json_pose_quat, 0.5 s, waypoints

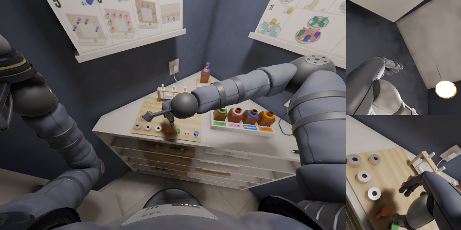R 443 -1 960, 0 -1 -100, 95 31 0, 44, tips 15 17 125, 24 76 126, 7 76 125, -10 40 66, -21 39 59. L 344 219 1435, 33 -63 70, 20 -68 -71, 96, tips 15 12 123, 21 -106 124, 4 -106 125, -13 -107 122, -28 -104 102. Camera 126 -4 1393, 62 -3 -78, -4 -100 0
{"right": {"position": [0.443, -0.001, 0.960], "rotation": [0.003, 0.588, 0.809, -0.002], "gripper": 0.044, "thumb": [0.015, 0.017, 0.125], "index": [0.024, 0.076, 0.126], "middle": [0.007, 0.076, 0.125], "ring": [-0.010, 0.040, 0.066], "little": [-0.021, 0.039, 0.059]}, "left": {"position": [0.344, 0.219, 1.435], "rotation": [0.159, -0.114, 0.368, -0.909], "gripper": 0.096, "thumb": [0.015, 0.012, 0.123], "index": [0.021, -0.106, 0.124], "middle": [0.004, -0.106, 0.125], "ring": [-0.013, -0.107, 0.122], "little": [-0.028, -0.104, 0.102]}}

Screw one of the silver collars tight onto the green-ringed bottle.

{"right": {"position": [0.434, 0.053, 0.930], "rotation": [0.003, 0.532, 0.847, 0.000], "little": [-0.021, 0.039, 0.060]}}
